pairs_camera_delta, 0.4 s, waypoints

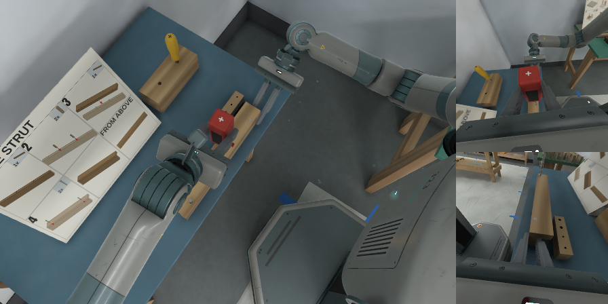R 79 -100 1064, -45 81 38, -83 -54 18, 18. L -12 -49 793, 37 -44 82, 87 46 -15, 42. Base. Camera 1002, 0 -31 -95

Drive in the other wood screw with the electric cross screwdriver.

R: position x=+0 y=+0 z=+0 rotation rx=-0.2 ry=-0.3 rz=+0.1 grip=-18 | L: position x=-60 y=+83 z=-37 rotation rx=+0.2 ry=+1.1 rz=+2.3 grip=-10 | base forward=+0 left=+0 turn_left=+0.0
